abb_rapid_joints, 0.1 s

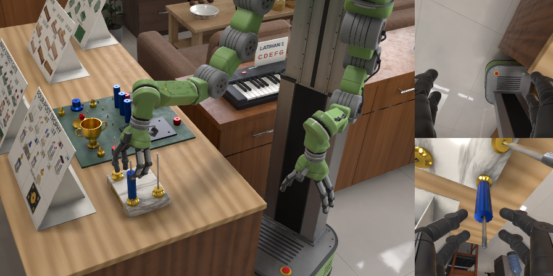R joints 2 24 21 66 146 110 51, 679 -212 931, 35 1 -94, -3 100 0, 45, tips 18 -30 147, 18 31 147, -18 30 147, -18 -30 147. L joints 10 -35 63 86 119 149 -162, 384 252 908, 0 0 -100, 0 -100 0, 126, tips 18 74 147, 18 -74 147, -18 -74 147, -18 74 147. Torso joints 757. Base. Camera 1532 731 1956, -65 -49 -58, -63 78 4
T_ROB_R: MoveAbsJ [1.9,23.7,20.7,66.4,145.5,110.1,50.8], vmax, fine, tool0;
T_ROB_R: g_MoveTo 44.6;
T_ROB_R: Set_thumb [18.4,-30.0,146.8];
T_ROB_R: Set_index [18.4,30.6,146.9];
T_ROB_R: Set_middle [-18.4,29.8,146.8];
T_ROB_R: Set_ring [-18.4,-29.6,147.1];
T_ROB_L: MoveAbsJ [10.3,-35.3,62.5,86.0,118.7,149.4,-161.5], vmax, fine, tool0;
T_ROB_L: g_MoveTo 126.1;
T_ROB_L: Set_thumb [18.4,74.0,146.6];
T_ROB_L: Set_index [18.4,-74.1,146.5];
T_ROB_L: Set_middle [-18.4,-74.1,146.5];
T_ROB_L: Set_ring [-18.4,74.1,146.5];
Set_torso [756.8];
Set_base [0.0,0.0,0.0];

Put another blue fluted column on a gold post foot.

T_ROB_R: MoveAbsJ [2.2,20.6,27.4,70.2,138.4,122.0,45.7], vmax, fine, tool0;
T_ROB_R: g_MoveTo 44.0;
T_ROB_R: Set_thumb [18.4,-30.2,146.8];
T_ROB_R: Set_index [18.4,31.0,146.9];
T_ROB_R: Set_middle [-18.4,29.9,146.7];
T_ROB_R: Set_ring [-18.4,-29.7,147.0];
T_ROB_L: MoveAbsJ [10.3,-35.3,62.5,86.1,118.7,149.4,-161.5], vmax, fine, tool0;
